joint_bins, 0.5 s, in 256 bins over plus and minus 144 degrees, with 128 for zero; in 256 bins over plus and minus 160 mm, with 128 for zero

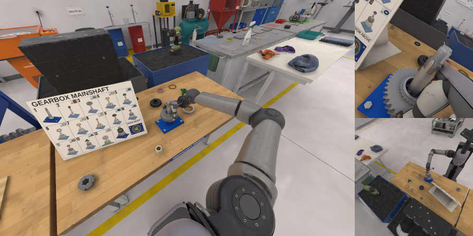R joints 98 79 74 99 -82 -40 24, 531 -282 84, -1 40 -92, 100 -1 -1, 81, tips 12 -8 103, 17 100 97, 3 101 99, -11 98 98. Torso joints 770. Base. Head -35 48. Camera 117 -50 581, 55 -38 -74, -58 -82 0

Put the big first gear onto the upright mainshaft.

127 128 127 128 128 129 128 255 128 128 128 128 128 128 128 128 128 128 128 128 128 128 128 128 128 128
